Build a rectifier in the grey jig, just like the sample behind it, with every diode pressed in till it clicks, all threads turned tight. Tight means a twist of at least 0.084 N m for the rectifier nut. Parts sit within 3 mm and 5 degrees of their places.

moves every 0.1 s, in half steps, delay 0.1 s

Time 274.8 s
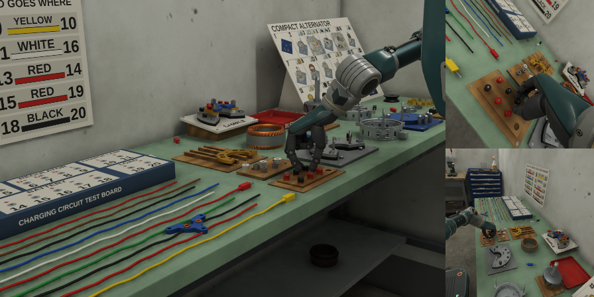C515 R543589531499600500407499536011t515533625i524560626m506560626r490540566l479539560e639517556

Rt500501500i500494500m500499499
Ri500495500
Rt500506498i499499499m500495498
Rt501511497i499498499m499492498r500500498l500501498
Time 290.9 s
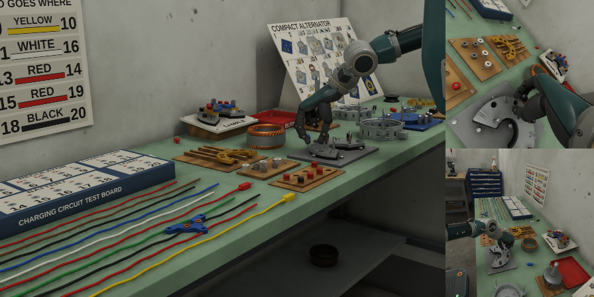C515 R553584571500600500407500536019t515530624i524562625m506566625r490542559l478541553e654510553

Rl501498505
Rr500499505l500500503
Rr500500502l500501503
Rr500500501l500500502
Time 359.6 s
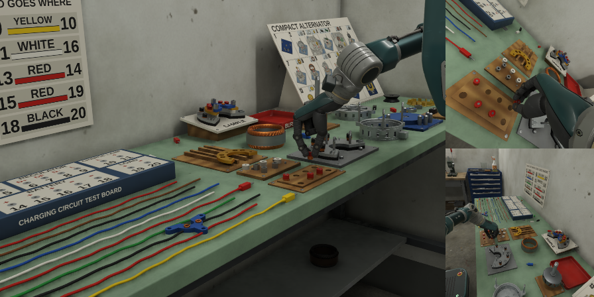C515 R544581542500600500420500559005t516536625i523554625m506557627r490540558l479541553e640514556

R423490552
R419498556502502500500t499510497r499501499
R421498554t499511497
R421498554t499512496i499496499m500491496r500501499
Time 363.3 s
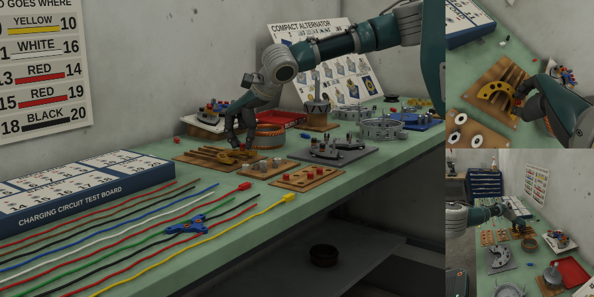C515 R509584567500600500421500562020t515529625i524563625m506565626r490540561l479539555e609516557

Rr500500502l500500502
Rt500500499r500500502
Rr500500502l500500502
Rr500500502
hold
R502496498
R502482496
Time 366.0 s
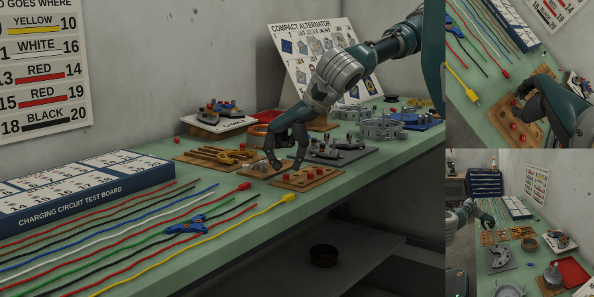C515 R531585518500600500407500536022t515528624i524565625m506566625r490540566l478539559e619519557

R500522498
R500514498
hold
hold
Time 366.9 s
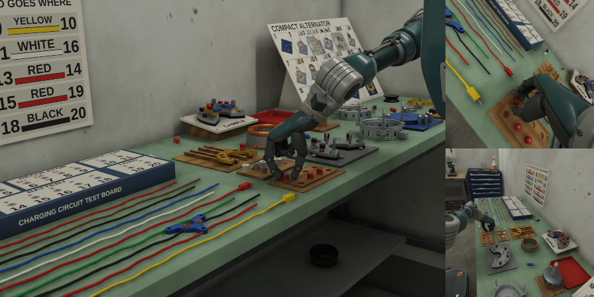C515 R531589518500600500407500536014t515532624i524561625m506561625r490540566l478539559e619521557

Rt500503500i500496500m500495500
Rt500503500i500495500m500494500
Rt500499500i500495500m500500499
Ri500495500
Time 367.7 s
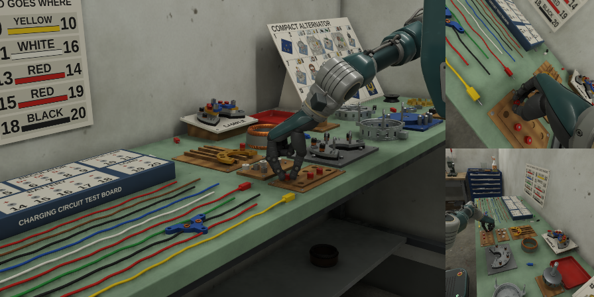C515 R531588518500600500407500536006t515534624i524554625m507556626r490540566l478539559e619521557

Rm499494498r500500497
Ri499497499r500500497l501501498
Rt500508498m500494497l501501498
Rr500500497l500500498
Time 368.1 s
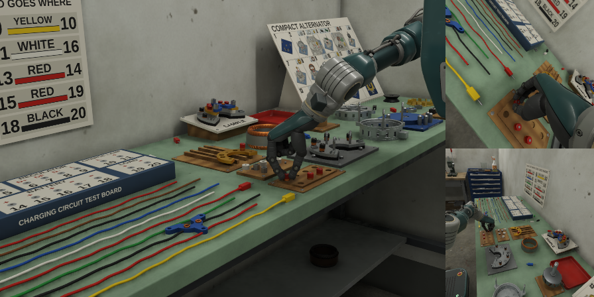C515 R531589518500600500407500536005t516535624i523555625m506555626r490540561l479540555e619521557

R500496496i499496499r500500497l500500498
R498484498t499509497l500500498
R494468502m500494497r499501498l500501498
R479460519l500501498
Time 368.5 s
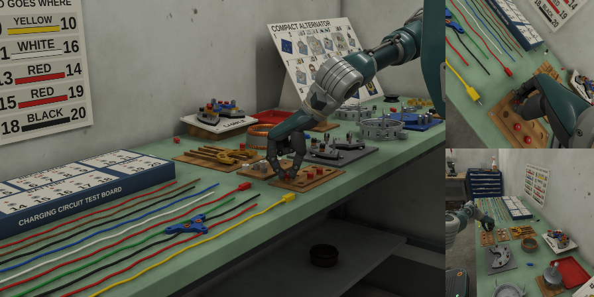C515 R531586518500600500407500536005t516534624i523554625m506556626r491540558l479540553e619519557

R462460538t500510497m500493497r500501499e492466504
R445474555m499493497r500501499l500501499e482470503
R435490565500498500500e474482499
R432500572t500511497r500501499e470492498
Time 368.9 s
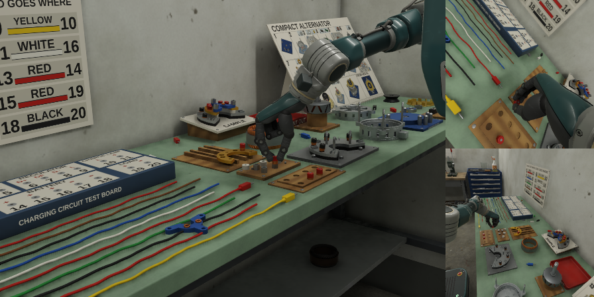C515 R522580527500600500407500536005t516534624i523554625m506555626r490541557l478541551e615514558

R432500572500498500500r500501499e464494496
R431500570r500502499e458494494
R431498568502498502500m500492496
R437498561502498502500
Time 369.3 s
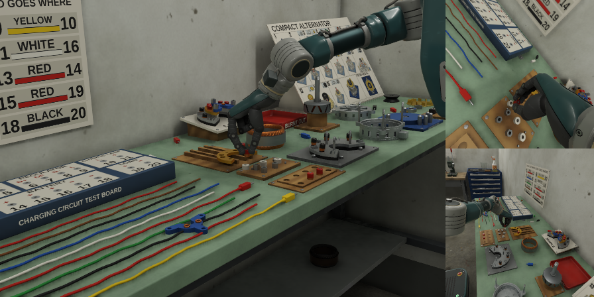C515 R509580541501600499406501534005t516535624i523554625m506555626r490542556l478542551e609512557

R449500553
R466508536
R481516519
R492512506
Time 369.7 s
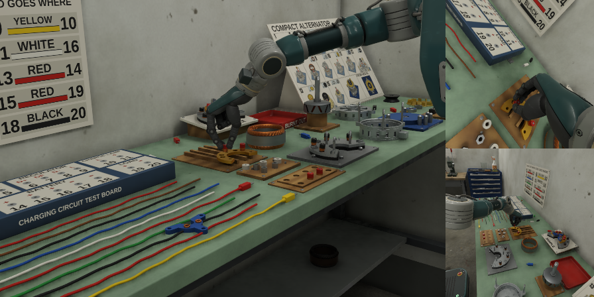C515 R497581553501600500406501533005t516535624i523554625m506555626r490543556l478542551e600514555

hold
hold
hold
R502504496
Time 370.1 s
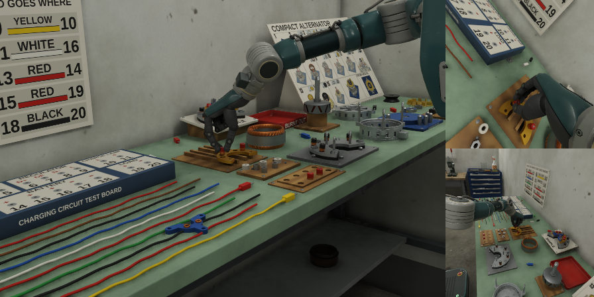C515 R496582554500600500406500533005t516535624i523554625m506555626r490543556l478542551e600514555

R504508496
R504508496t499511497
R502506496
hold
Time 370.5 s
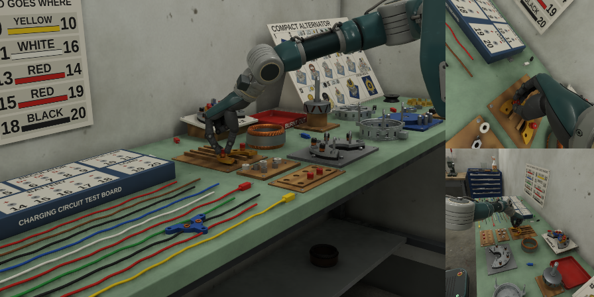C515 R497584554500600500406500533005t516535624i523554625m506555626r490543556l478542551e600515555

hold
R502502496
R500502494
R500502494
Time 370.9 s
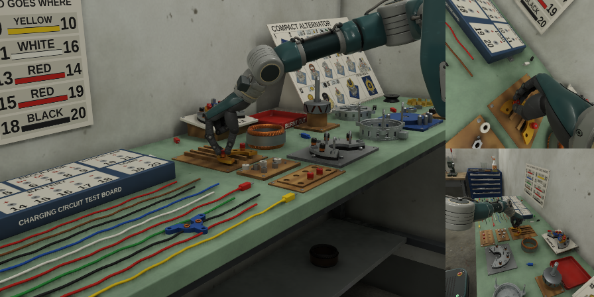C515 R497584554500600500406500533005t515535624i523554625m506555626r490543556l478542551e600515555

R500502494500498500500
hold
Rt499508498i500498499m499493497
Rt500503499i500499500m500498499
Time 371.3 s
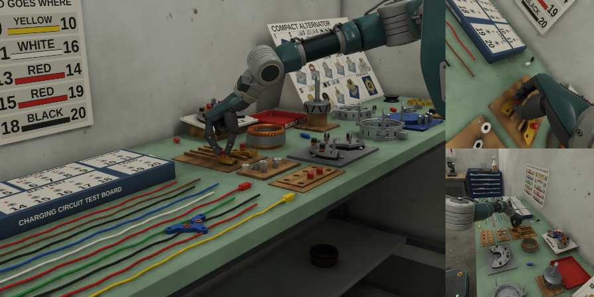C515 R497584553500600500405500533005t515535624i523554625m506555626r490543556l478542551e600515555

Rt500499500i500501500m500501500
Rt500499500i500502500m500502500
Rt500498500i500502500m500502500
Rt500498500i500503500m500502500
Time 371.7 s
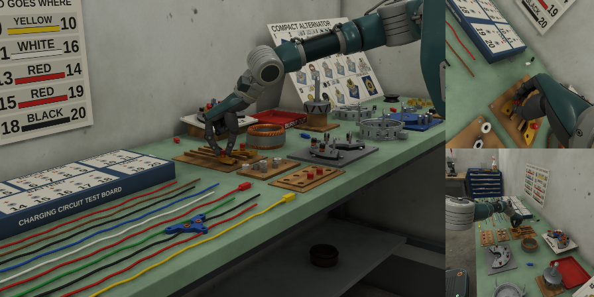C515 R497584553500600500405500533009t515533625i523555625m506557626r490543556l478542551e600515555

Rt500495500i500507500m500507500r500499501l500499501
Ri500508500r500499502l500500503
Rt500499500r500498506l500499503
Rr500499504l501498506
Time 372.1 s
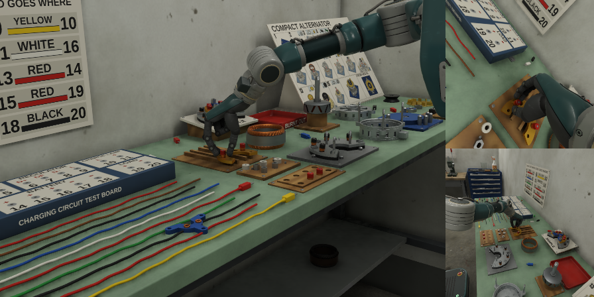C515 R497585553500600500405500533018t515529625i523561625m506563626r490542557l478541552e600515555

Rr500499507
Rr500499505l500500503
Rr500499503l500500502
Rr500500502
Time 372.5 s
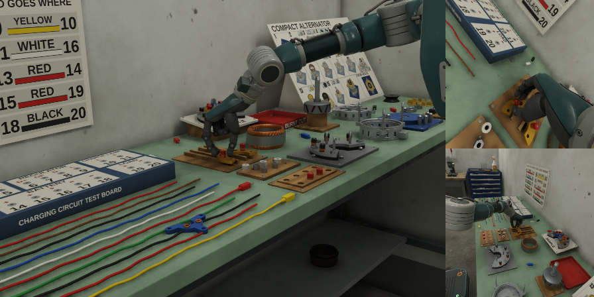C515 R497585553500600500405500533020t515529625i524564625m506564626r490540565l478540558e600515555

hold
R500496498
R500486498l500500501
R500476496
R500472496e502484502
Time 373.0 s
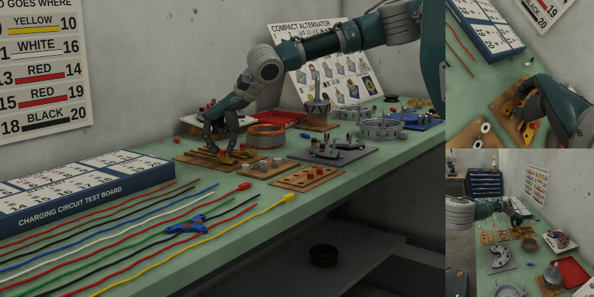C515 R497582553500600500405500533020t515529625i524564625m506564626r490541566l478539560e600514555

R500474496e502480502
R502484498e498492500
R502494496
hold
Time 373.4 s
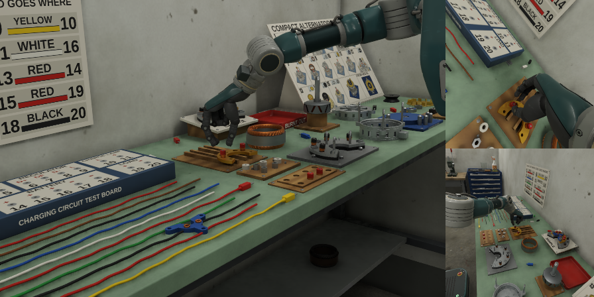C515 R497579553500600500405500533020t515529625i524564625m506564626r490541566l478539560e600512555

hold
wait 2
Rt504502500i501504501m500501500
Rt528514496i502522501m501512503r500499504l501499501
Rt546532484i503553492m500543503r498509534l500498513
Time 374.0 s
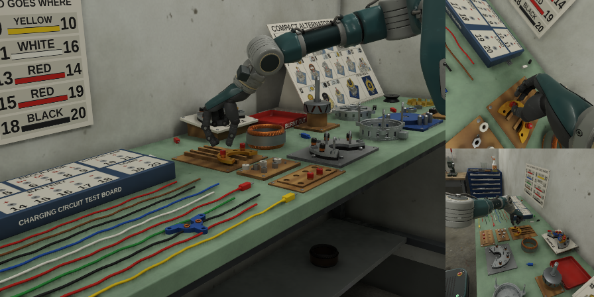C515 R497579553500600500405500533021t518531625i524567626m506565626r490540566l478539560e601512555

Rt545548468i502565478m499570489r493551553l493521539
Rt520555458i500550476m498566479r493595532l483565537
Rt495547462i500525482r495589501l479579513
Rt489527478m499520484l484560487
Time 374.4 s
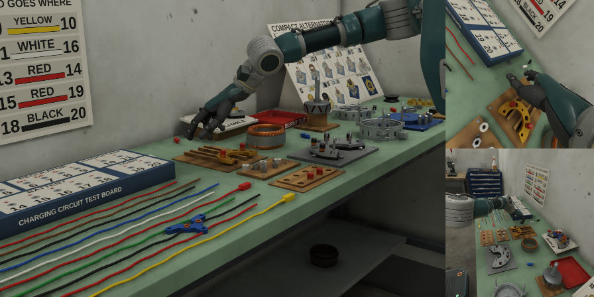C515 R497579553500600500405500533032t567593581i526637604m505643612r483625614l463596604e601512555

Rt494508493i500500499
Rt499500501i499484509m500495503r500499500
Rt502497503i497461511m500468515r501480509l502493505
Rt502496505i497451504m500445511r503458509l507473511
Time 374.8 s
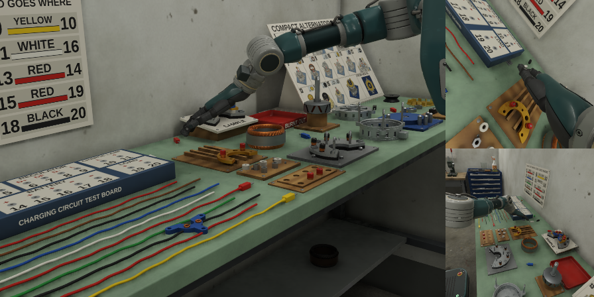C515 R497579553500600500405500533013t560601575i525620612m505639613r484632608l457618589e601512555

Rt504495504i498461494m500449500r503449499l510457506
Rt502497503i499481494m500469494r502462492l508461496
Rt502498501i500493496l504477493
Rt501498501i500498498m500494497
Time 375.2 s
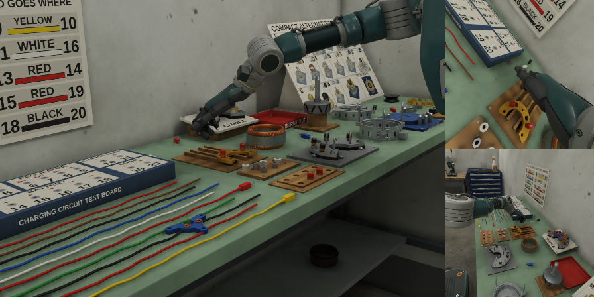C515 R497579553500600500405500533000t563597580i523582607m505587614r487579606l467571593e601512555

Rm500497497l501497498
R500500498t501499500i500487492m500484490r501486492l502488492
R502502496
R502506494500502500500i499488492m500486492r501487492l501490493
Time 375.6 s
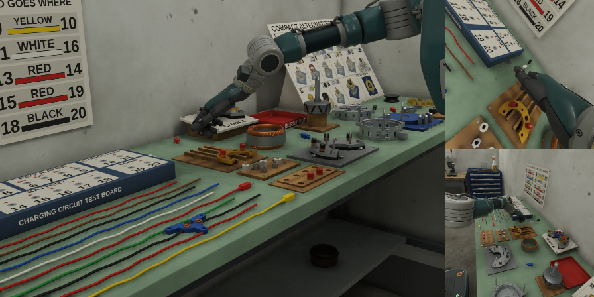C515 R497579553500600500405500533000t564596580i523570599m505573605r487567600l469560586e601512555

R502506494i499490491m500488490r500490490l501492492
R502506496i500491491m500490490r500491490l501493491
R502504496i500492490m500491489r500492489l501494491
R502504496i500493490m500493489r500494489l500496491
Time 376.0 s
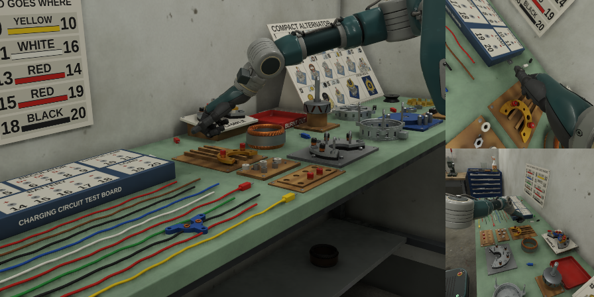C515 R497580553500600500406500534000t564596580i522560590m505561594r488557589l471552577e601513555

R502504494i500494490m500494489r500494489l500496491
R502506494i500494489m500494488r500494489l500496491
R504506496500502500500i500494489m500494488r500494488l500496491
R504506496i500495489m500494488r500495488l500497491
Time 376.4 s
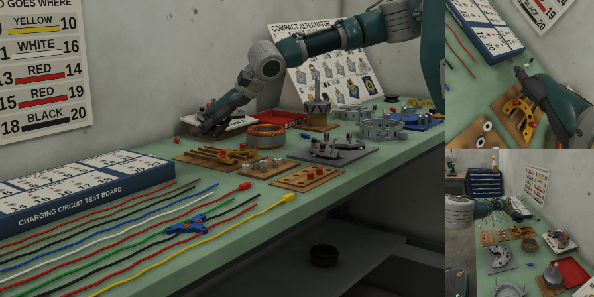C515 R497582552500600500406500534000t564596580i522551574m505552578r488548573l471546564e601514555

R502506496i500501500m501500500r501500500l500500501
R502506494t498501500i500500499m500500499r501500500l501500500
R502504494t497502499i500500499m500500499r500500499l500501500
R502504494t496502499i500500498m499500497r499500498l500500499
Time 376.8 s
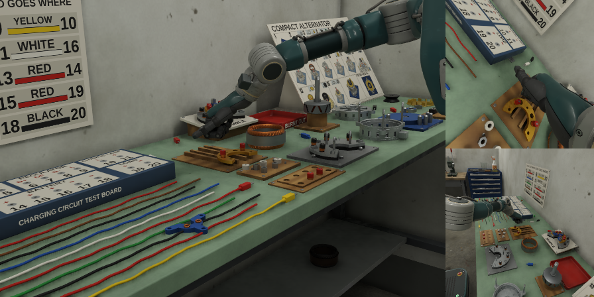C515 R498583552500600500406500534000t563597580i522550570m505550573r488546569l471545561e601514555

R502506496t496502499i500500497m500500497r499500497l500500499
R502506496500502500500t496502499i500500497m500500497r500500497l500500499
R502504496t496502499i500500496m500500496r500500496l500500498
R502504494t496501499i500500496m500500496r500500497
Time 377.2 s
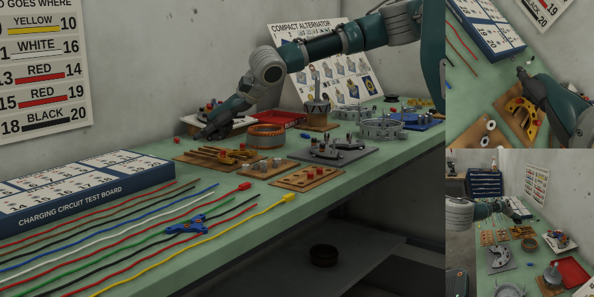C515 R498585551500600500406500535000t558599578i522550566m505550569r488546565l471545559e601515555

R504506494i501500496m500500496r500500497l500500498
R504506496t498500500i501500497m500500496r500500497
R502504496i500501497m500501496r500501497l500500498
R502504494i500501497m500501496r500501497
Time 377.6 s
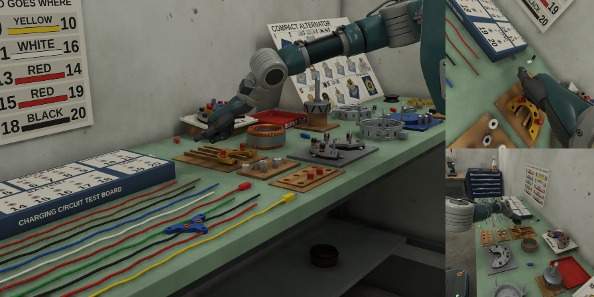C515 R499586551500600500406500535000t555599578i523550563m505550565r488546561l471545558e601516555

R502506494i500501497m500501496r500501497l500500498
R502506496500502500500i500501496m500501496r500501497
R502506496m500501496r500501497
R502504496i500501496m500501496r500501497l499500499
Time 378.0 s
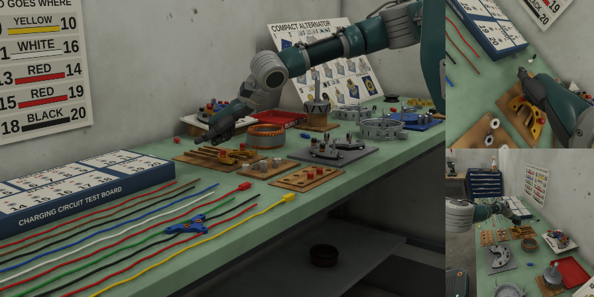C515 R499587551500600500407500536000t555599578i523549560m505549562r488547559l471545556e601517555

R502504496m500501496r500501497l499500499
R502502496i501501496m500501496r500501497l500500499
R500502496m500501496r499501497l500500499
R500502496i500501497m500501496r499501497l500500499
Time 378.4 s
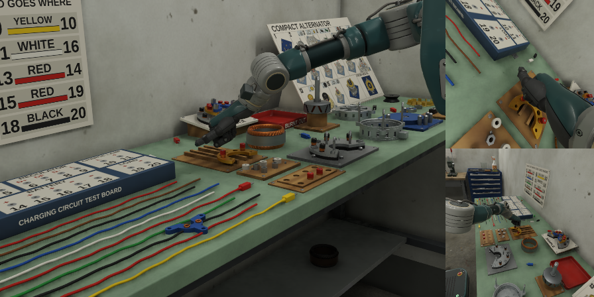C515 R499588550500600499407500536000t555599578i523547557m505547558r488546557l471545554e601517555

R500502498m500501496r500501497l500500499
Ri500502498m500502496r500501497l500501499
Rm500502496r500501497l500501499
R500500496m500502496r500501497
